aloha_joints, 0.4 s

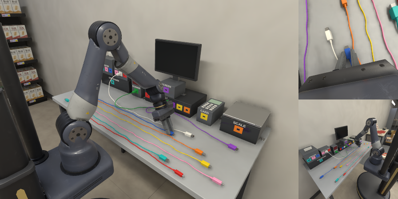R joints 13 31 102 -38 47 103, 436 -190 18, -1 -47 -88, -100 -1 1, 17. Torso joints 437. Base. Camera -187 -618 551, 67 60 -44, 67 -74 0
[0.225, 0.549, 1.782, -0.670, 0.823, 1.797, 0.16, 0.437, 0.000, 0.000, 0.000]

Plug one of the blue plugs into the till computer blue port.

[0.224, 0.514, 1.786, -0.662, 0.828, 1.760, 0.00, 0.437, 0.000, 0.000, 0.000]
